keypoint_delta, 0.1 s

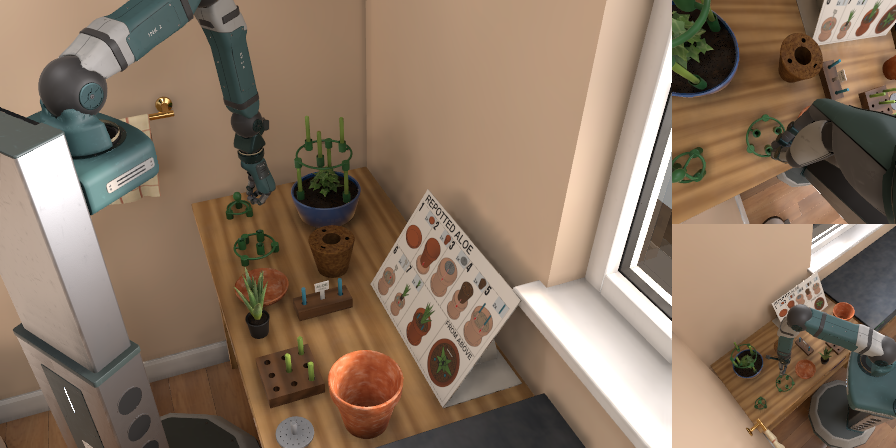R -254 972 1450, -46 80 39, 61 60 -51, 0, tips 14 38 124, 21 49 125, 4 51 125. Base. Camera 1164, -2 60 80, 100 3 0

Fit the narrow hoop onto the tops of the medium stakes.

R506508510457472504521528468t501474500i502531502m500530501
